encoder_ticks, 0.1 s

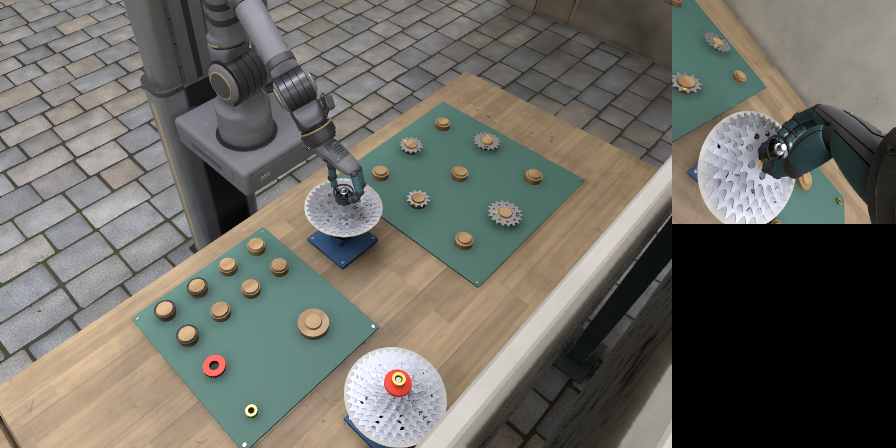R joints -7 -10 -18 133 18 22 -31, 429 -36 155, 1 0 -100, 100 8 1, 38, tips 13 13 105, 18 64 105, 3 63 105. Torso joints 503. Base. Camera 915 -550 892, -45 46 -77, 70 71 1
1970,1929,1845,3558,2256,2296,1690,38,13,13,105,18,64,105,3,63,105,503,0,0,2048

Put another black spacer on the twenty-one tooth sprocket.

1996,1972,1887,3503,2174,2364,1780,36,13,15,105,17,63,105,3,62,105,503,0,0,2048
